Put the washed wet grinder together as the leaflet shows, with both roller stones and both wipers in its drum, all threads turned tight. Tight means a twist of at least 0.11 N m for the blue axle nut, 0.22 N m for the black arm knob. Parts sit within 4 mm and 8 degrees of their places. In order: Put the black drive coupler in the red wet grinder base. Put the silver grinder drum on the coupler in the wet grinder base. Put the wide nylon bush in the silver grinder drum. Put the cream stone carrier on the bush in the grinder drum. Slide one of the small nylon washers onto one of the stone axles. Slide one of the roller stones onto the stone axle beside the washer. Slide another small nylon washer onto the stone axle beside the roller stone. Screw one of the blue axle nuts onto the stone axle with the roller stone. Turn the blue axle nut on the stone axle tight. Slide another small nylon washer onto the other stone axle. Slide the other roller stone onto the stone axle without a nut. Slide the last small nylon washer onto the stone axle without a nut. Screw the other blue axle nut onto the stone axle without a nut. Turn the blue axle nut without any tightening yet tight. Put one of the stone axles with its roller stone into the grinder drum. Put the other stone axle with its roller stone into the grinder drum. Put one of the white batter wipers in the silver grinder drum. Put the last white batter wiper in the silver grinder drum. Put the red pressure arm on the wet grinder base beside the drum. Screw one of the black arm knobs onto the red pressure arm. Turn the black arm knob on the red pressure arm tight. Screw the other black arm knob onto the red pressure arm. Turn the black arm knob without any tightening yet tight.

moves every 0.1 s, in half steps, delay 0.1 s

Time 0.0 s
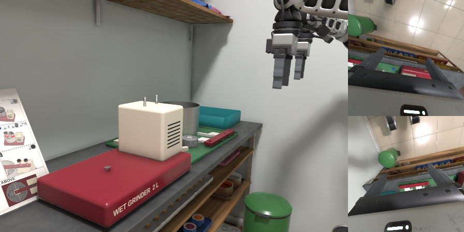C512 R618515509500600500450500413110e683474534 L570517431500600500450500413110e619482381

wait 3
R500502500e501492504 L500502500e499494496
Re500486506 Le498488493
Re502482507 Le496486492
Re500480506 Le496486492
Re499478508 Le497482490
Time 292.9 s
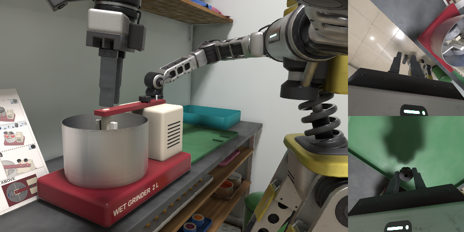C512 R481574506497600509592499540034e537492538 L473520356491600500503500600025e530479307

R517470512511430498500e516472514
R513470505510430495500
R511470499509430493500
R509470493506430489500
R506470487504432489500
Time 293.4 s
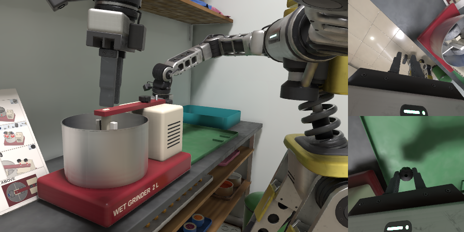C512 R485566508492598516547490588034e541486542 L473520356491600500503500600025e530480307

R505470480505432487500
R503470478503432484500
R502470475504430482500
R500468475503430484500e482476485
R499466472501432484500
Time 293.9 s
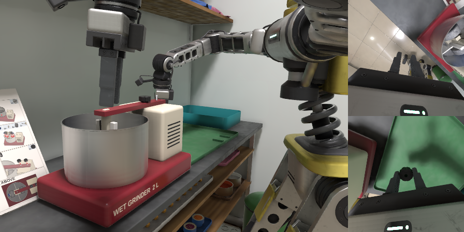C512 R486558503495599515483484597034e540482541 L473520356491600500503500600025e530480307

R501464473501432484500
R501464473501430485500
R498464474500430487500
R497462473500430487500
R497460473499430489500
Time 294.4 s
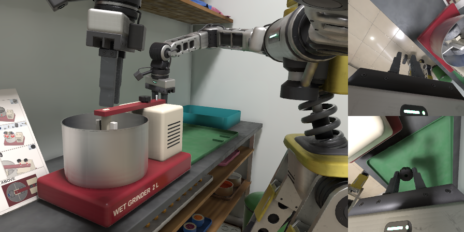C512 R486548496499599514425490566034e536476537 L473520356491600500503500600025e530479307

R497460473499430489500
R498460474498430489500
R497460473498430489500e490478486
R497460472499430489500
R495460471499430489500
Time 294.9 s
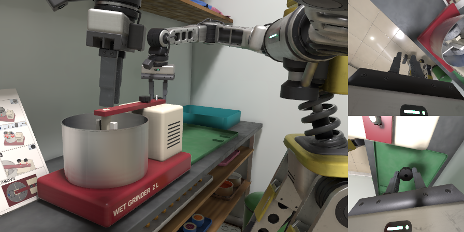C512 R485537489500599513400499506034e533472534 L473520356491600500503500600025e530479307

R495464471497430490500
R495468471496430492500
R496470469496430492500
R495474466496430492500
R493478466496430494500
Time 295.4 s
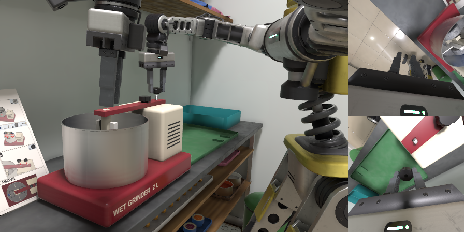C512 R484527480500599511418507443034e530469530 L473520356490600500503500600025e530480307

R493480466496430494500e486490480
R493484464496430494500
R492486463495430496500
R492490463492430497500
R492492463492432497500
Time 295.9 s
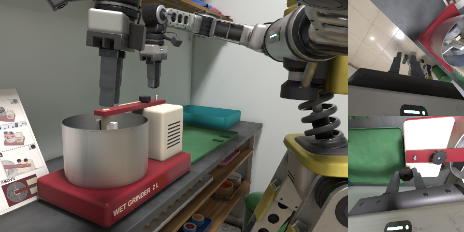C512 R482522471500600507471507404034e526468525 L473520356490600500503500600025e530479307

R493496464492438497500
R495500471494448498500
R496508480496464499500
R498514489496480499500
R498510493498492499500
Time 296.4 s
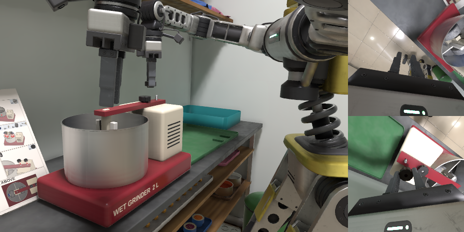C512 R481522462500600501523501403034e523470521 L473520356491600500503500600025e530479307

hold
R500500500
R501500503500500500500
R501502503
R511506504
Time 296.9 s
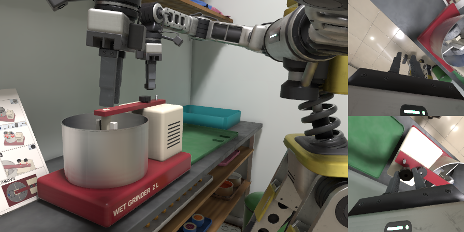C512 R481523462500600500526500403034e522471520 L473520356491600500503500600025e530479307

R521510505
R523512506
R520512505500498500500e509498511
R512512502
R504510501500500500500
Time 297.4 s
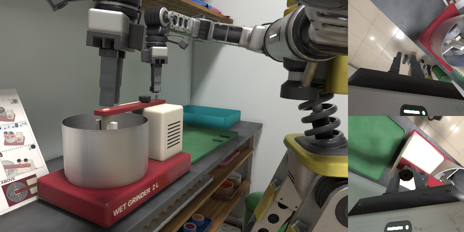C512 R485526463500600500527500404034e524471523 L473520356491600500503500600025e530479307

R500512500
R500514500
R500516500
R500516500
R500510500
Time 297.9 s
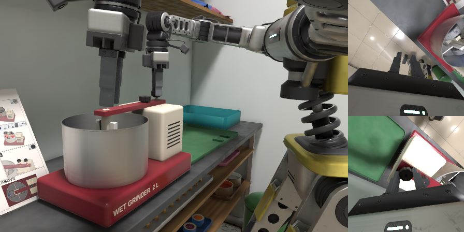C512 R486529463500600500527500404034e524473524 L473520356491600500503500600025e530479307

R500504500
hold
hold
R500504500498546499500
R500504500500590500500
R498504499500608500500
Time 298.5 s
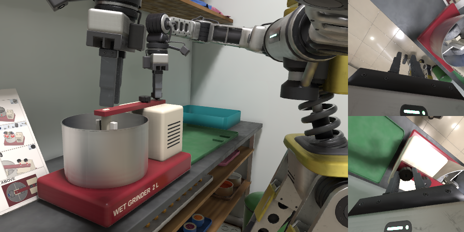C512 R486530463500600500514500401034e524473524 L473520356490600500503500600025e530479307

R498504499498610499500e503486499
R498504499500610500500
R498504499500610500500
R497504501499610502500
R499504502500610500500
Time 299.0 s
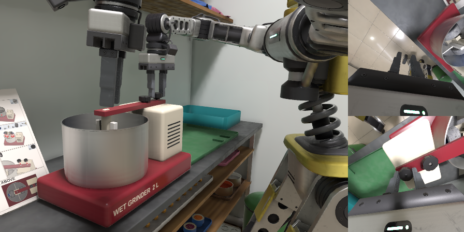C512 R486530463500600500424500435034e524470523 L473520356490600500503500600025e530480307

R499504502500610500500
R499504502500610500500
R499504502500610500500e501486496
R499504502500610500500
R499504502500610500500
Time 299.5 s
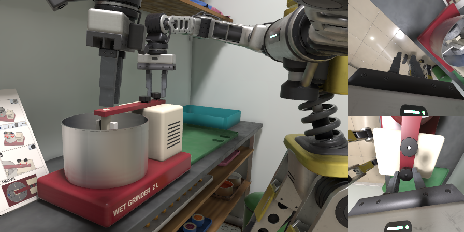C512 R485530463500600500405500531034e525468523 L473520356490600500503500600025e530480307

R499504502500610500500
R499504502500610500500
R501504503500610500500e502482494
R501504503500610500500
R501504503501610498500
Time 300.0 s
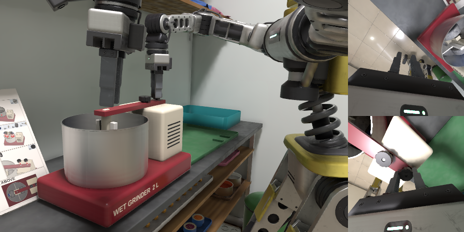C512 R485530463500600500476500597034e525465522 L473520356490600500503500600025e530479307

R501504503501610498500
R501504503500610500500
R502504501500610500500
R502504501501602498500e503482492
R502504501501564498500
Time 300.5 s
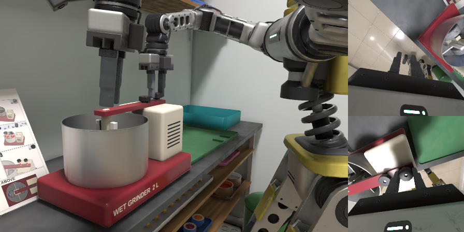C512 R485530463500600500570500571034e526461521 L473520356491600500503500600025e530479307

R502504501500524500500
hold
hold
R500502500500500500512
R500500500500492500500
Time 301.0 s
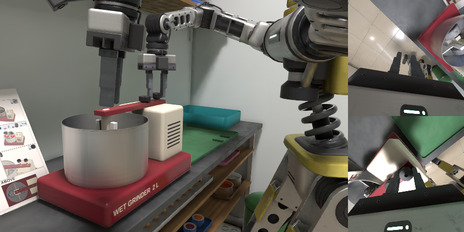C512 R485530463500600500588500548034e526459521 L473520356491600500503500600025e530480307

R500500500500452500500
R500500500500412500500
R500500500500392500500
R500498500500388500500
R500500500500388500500e497508501
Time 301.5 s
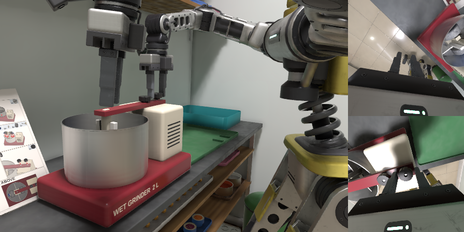C512 R485530463500600500549500587046e526462522 L473520356491600500503500600025e530480307

R500500500500388500500
R501500498500386500500
R500500500500386500500
R500500500500388500500
R500500500500388500500
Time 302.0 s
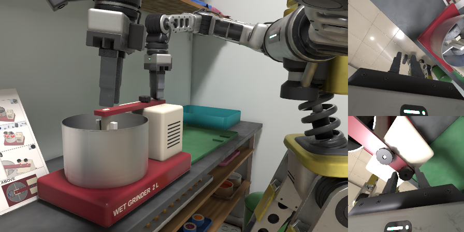C512 R486530463500600500448500585046e525466523 L473520356491600500503500600025e530480307

R500500500500388500500e499508502
R500502500500388500500
R500500500500388500500
R500500500500388500500
R500500500500388500500e499508502
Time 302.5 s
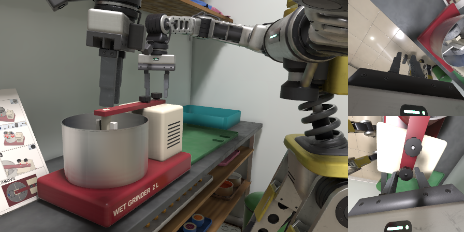C512 R486530463500600500400500497046e525469523 L473520356491600500503500600025e530480307

R500500500500388500500
R500500500500386500500
R500502500500386500500
R500500500500388500500e498506499
R500500500500396500460
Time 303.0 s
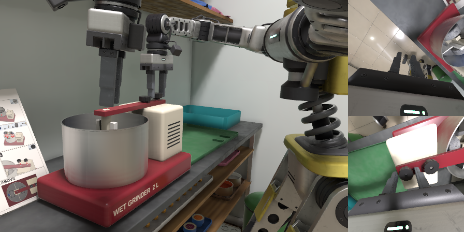C512 R486530463500600500454500411046e524472524 L473520356490600500503500600025e530480307

R500500500500434500460
R500500500500476500460
R499500502500496500490
R499500502500508500490
R499500502501548498490
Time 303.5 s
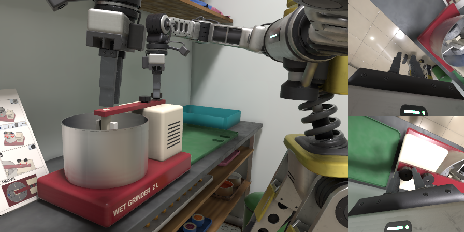C512 R486530463500600500503500400032e524473524 L473520356491600500503500600025e530480307

R499502502501592498500
R499502502500612500500e503484499
R499502502500616500500
R499502502500616500500
R499502502500616500500
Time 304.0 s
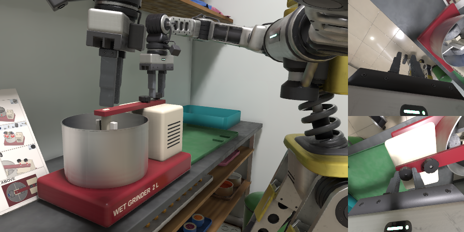C512 R486530463500600500432500426032e525471524 L473520356490600500503500600025e530480307

R499502502500616500500
R499502502500616500500
R499502502500614500500e501484496
R499502502500614500500
R499502502500614500500
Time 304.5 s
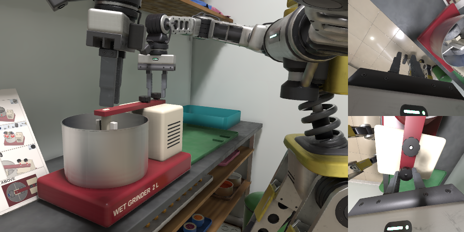C512 R486530463500600500403500525032e525469523 L473520356490600500503500600025e530479307

R499502502500614500500
R499502502500614500500e501488496
R499502502500616500500
R499502502500616500500
R499502502500614500500e503484497
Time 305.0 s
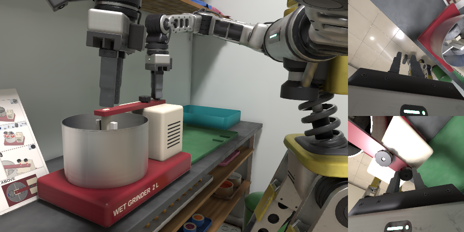C512 R485531463500600500475500597032e525465522 L473520356491600500503500600025e530480307

R499502502500614500500
R499502502500614500500
R499502502500614500500
R499502502500606500500e504482495
R499502502500566500500
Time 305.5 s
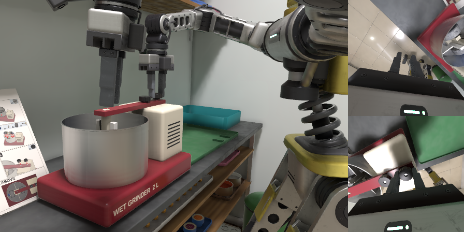C512 R486531463500600500573500568032e526462521 L473520356490600500503500600025e530479307

R499502502500524500500
hold
hold
R499500502500500500513
R499500502500492500500
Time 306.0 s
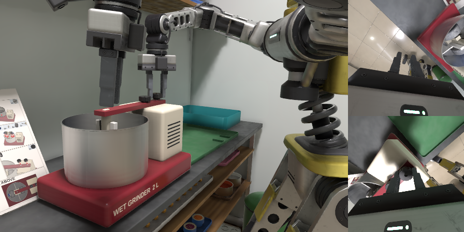C512 R486531463500600500590500543032e526460521 L473520356490600500503500600025e530479307

R500500500500452500500
R501500498500408500500
R500500500500390500500
R500500500500386500500
R500500500500386500500e499510504
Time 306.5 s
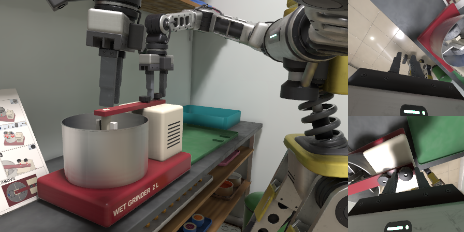C512 R485531463500600500554500584045e526463522 L473520356491600500503500600025e530479307

R500500500500386500500
R500500500499386502500
R500500500500386500500
R500500500500386500500e497512501
R498500499500386500500
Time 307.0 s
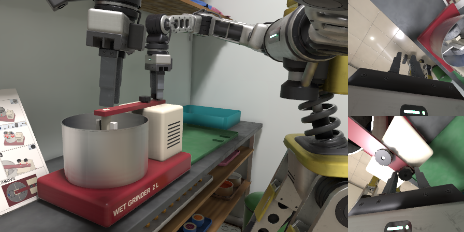C512 R486531463500600500452500587045e525467523 L473520356490600500503500600025e530479307

R500500500500386500500
R500500500500386500500e499508502
R500500500500386500500
R500500500500386500500
R500502500500386500500
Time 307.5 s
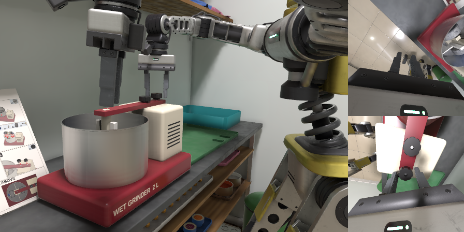C512 R485530463500600500400500499045e525469523 L473520356491600500503500600025e530480307

R500500500500386500500
R500500500500386500500e498506499
R500500500500386500500
R500500500500386500500
R500500500500394500460
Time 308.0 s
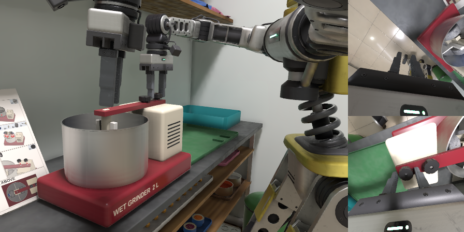C512 R485531463500600500453500412045e524472524 L473520356490600500503500600025e530479307

R500500500500432500460
R500500500502476501460
hold
R501500503500508500500
R501502503501548498500e501490498
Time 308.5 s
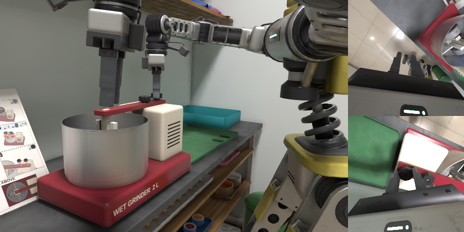C512 R485531463500600499502499400034e524474524 L473520356491600500503500600025e530479307

R501502503503590499500
R499502502500610500500
R499502502501616498500
R500502500501616498500e499488496
R500502500500614500500
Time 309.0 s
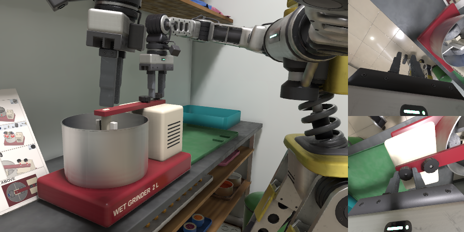C512 R485531463500600500432500427034e524472524 L473520356490600500503500600025e530479307

R500502500500614500500
R500502500501614498500
R500502500501614498500e501486496
R500502500500614500500
R500502500500614500500
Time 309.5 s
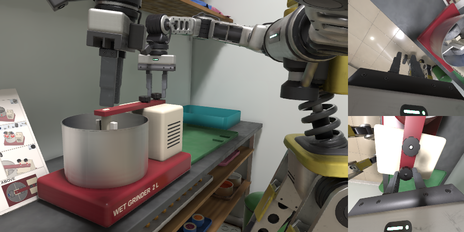C512 R486531463500600500403500525034e525469523 L473520356490600500503500600025e530480307

R499502502498614499500
R497502501498614499500e501486496
R497502501500614500500
R497502501500616500500
R497502501498616499500
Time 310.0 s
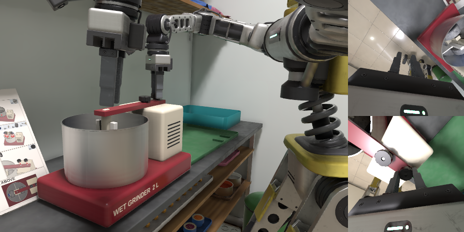C512 R486531463500600500475500597034e525465522 L473519356490600500503500600025e530479307

R497502501498614499500
R497502501500614500500e504480495
R497502501500614500500
R499502502500606500500
R499502502500566500500
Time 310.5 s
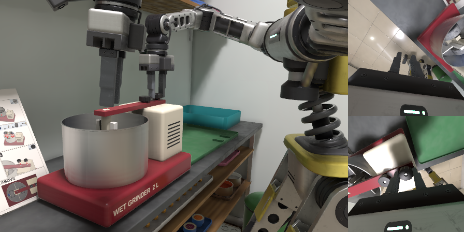C512 R486531463500600500573500568034e526461521 L473520356490600500503500600025e530480307

R499502502500524500500
hold
hold
R499502504500500500511
hold
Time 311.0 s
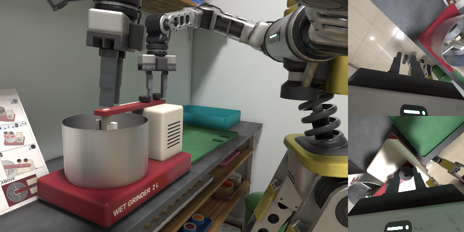C512 R486531463500600500590500544034e526460520 L473520356490600500503500600025e530480307

R500500500
R501498498
R501498498500490500500
R500500500500452500500
R500500500500410500500
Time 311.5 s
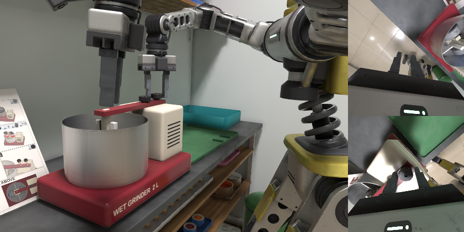C512 R486531463500600500589500546045e526460521 L473520356491600500503500600025e530480307

R500500500500390500500
R500500500500386500500
R500500500500386500500e500512506
R500500500500386500500
R500500500500386500500
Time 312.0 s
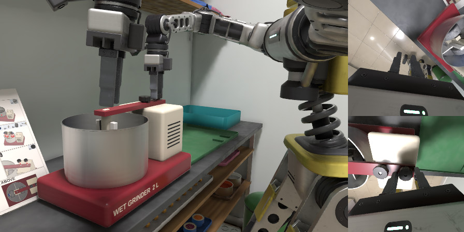C512 R486531463500600500513500599045e525465522 L473520356491600500503500600025e530479307

R500500500500386500500e499512504
R498500499498386499500
R500500500500386500500
R500502500500386500500e499508502
R500500500500386500500
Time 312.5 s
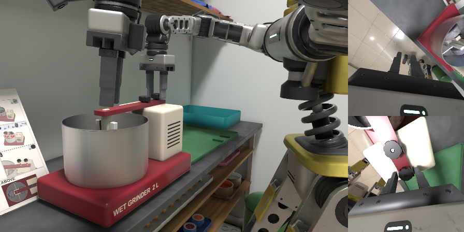C512 R485531463500600500419500559045e525468523 L473520356491600500503500600025e530479307

R500498500500386500500
R500500500500384500500
R500502500500386500500
R500500500500386500500e499508502
R500500500500386500500
